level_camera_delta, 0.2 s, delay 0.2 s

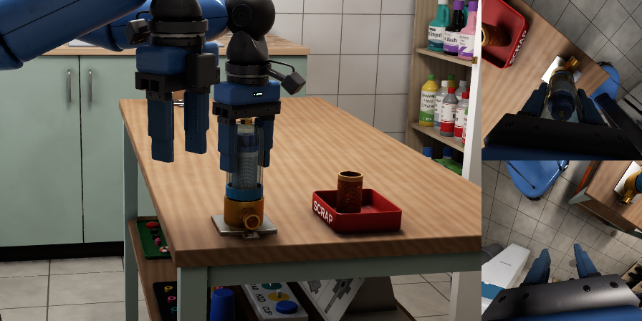R -68 220 941, 2 100 0, 64 -1 77, 47. L 14 301 1200, -1 100 0, -79 0 -62, 56. Base. Camera 408, 1 24 97, 100 -3 0

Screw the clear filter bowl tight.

R500500500 L501500501500535500488 B500500500
